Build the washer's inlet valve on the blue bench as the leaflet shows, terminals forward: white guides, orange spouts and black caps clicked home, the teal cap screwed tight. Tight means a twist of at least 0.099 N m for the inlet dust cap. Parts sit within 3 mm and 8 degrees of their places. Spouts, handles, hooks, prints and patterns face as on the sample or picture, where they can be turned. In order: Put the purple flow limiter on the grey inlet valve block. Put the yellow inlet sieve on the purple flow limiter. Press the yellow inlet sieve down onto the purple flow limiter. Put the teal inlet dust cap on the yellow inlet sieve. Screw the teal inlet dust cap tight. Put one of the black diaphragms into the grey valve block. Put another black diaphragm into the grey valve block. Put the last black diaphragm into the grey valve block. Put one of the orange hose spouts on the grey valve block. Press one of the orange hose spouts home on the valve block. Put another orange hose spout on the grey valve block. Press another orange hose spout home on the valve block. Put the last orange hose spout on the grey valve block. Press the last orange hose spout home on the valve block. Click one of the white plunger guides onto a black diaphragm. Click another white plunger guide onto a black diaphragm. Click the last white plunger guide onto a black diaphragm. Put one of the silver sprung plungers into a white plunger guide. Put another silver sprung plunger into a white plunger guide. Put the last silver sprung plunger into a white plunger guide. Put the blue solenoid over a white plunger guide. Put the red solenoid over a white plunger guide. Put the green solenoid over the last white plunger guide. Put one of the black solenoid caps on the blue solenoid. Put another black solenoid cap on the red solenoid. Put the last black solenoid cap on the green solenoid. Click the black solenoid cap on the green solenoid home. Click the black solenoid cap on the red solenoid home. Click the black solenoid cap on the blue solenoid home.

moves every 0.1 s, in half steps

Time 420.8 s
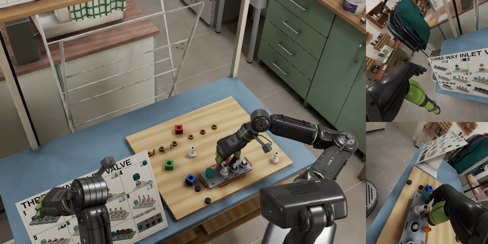C547 R554801476494600499406494467013t515527625i515567625m506544573r490540566l478539559e650768474 L441732381500600500591500459096t515512623i521394624m504394625r487393622l472396602e482725309

R476450518500496500500
R458466534500492500500
R441486547500490498500
R427502558500488498500
R419512565500486500500
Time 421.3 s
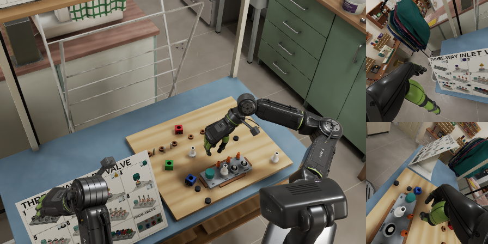C547 R541793487495600498409495460013t515527625i515567625m506544574r490540566l478539559e636760484 L441732381500600500591500459096t515512623i521394624m504394625r487393622l472396602e482725309

R422518562500486500500
R431522555502488500500
R449524541502490500500
R468524526
R485520511502498502500
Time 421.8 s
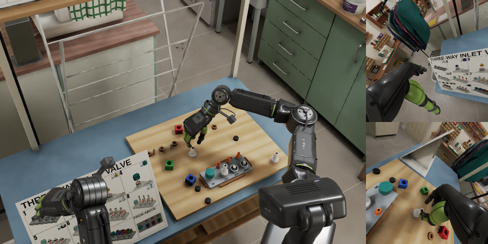C547 R525799500496600497413495451013t515527625i515567625m506544574r490540566l478539559e616755491 L440732381500600500591500459096t515512623i521394624m504394625r487393622l472396602e482725308

R496514501
R502506498500500500500
hold
hold
hold
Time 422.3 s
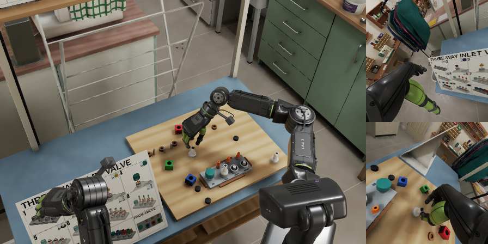C547 R524802501496600497413495450013t515527625i515567625m506544574r490540566l478539559e615755491 L441732381500600500591500459096t515512623i521394624m504394625r487393622l472396602e482725308

R501504496e496494499
R501510496
R499518496
R501528496
R500532498
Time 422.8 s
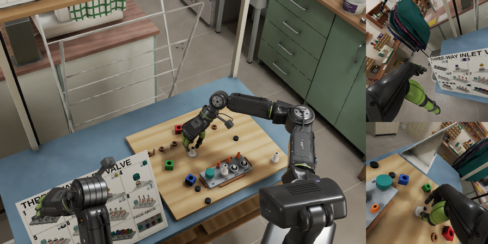C547 R524807501496600497413495450013t515527625i515567625m506544574r490540566l478539559e615755491 L441732381500600500591500459096t515512623i521394624m504394625r487393622l472396602e482725308

R502530498t500506499i500496500
R500522498
R501512496i500496500
R501504496t500503500i500496500
Rt500503500i500496500
